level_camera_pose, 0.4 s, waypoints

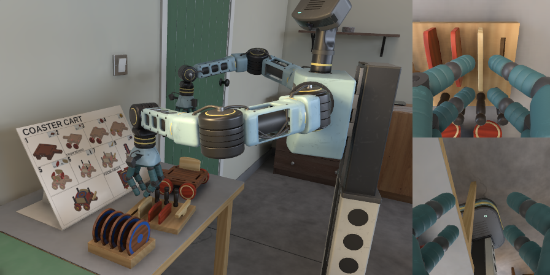R -70 374 1418, -1 100 1, 56 0 83, 47, tips 19 -32 131, 19 32 131, -19 31 131, -19 -31 131. L -155 437 913, 0 100 0, -95 0 31, 11, tips 19 14 131, 19 -13 131, -19 -14 131, -19 14 131. Base. Camera 533, 2 28 96, 100 -5 0
R482594604499600501556500583047t500500500i500500500m500500500r500500500 L461609478500600500405500531011t500500500i500500500m500500500r500500500 B500500500

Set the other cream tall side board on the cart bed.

R482594605499600501556500583047 L462618479500600500405500530012m500499500r500500501
